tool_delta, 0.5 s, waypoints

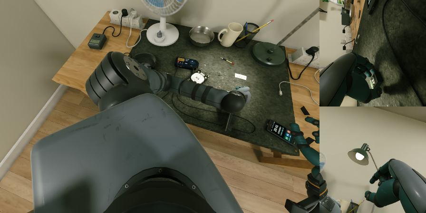R 388 287 58, -12 23 97, 11 -96 24, 10, tips 15 29 125, 15 64 125, 6 44 75, -10 40 66, -21 39 59. L 330 465 231, 3 79 61, -100 0 5, 34, tips 15 -22 125, 21 -71 125, 4 -71 125, -12 -72 122, -28 -74 109. Camera 484, 0 93 36, 100 0 0

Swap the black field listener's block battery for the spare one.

R500500500500500500500t500500500i500501500m500500500r500500500l500500500 L470513472500501501538t500521500i500478500m500478500r500479500l500483499
